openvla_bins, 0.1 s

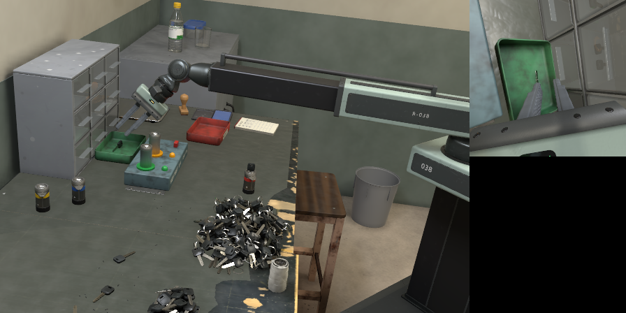R -349 -88 1728, -71 68 16, -70 -66 -27, 24. Camera 1520, 9 -91 -41

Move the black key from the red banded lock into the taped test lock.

129 120 125 128 128 128 55
